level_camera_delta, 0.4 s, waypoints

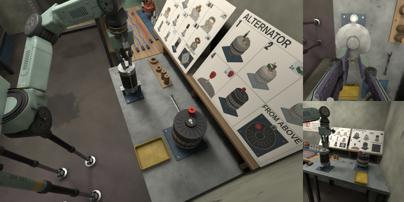R -123 446 510, 0 100 0, 92 0 39, 19. Base. Camera 679, -3 82 57, 100 4 0

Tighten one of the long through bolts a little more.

R475516564500484500503 B500500500
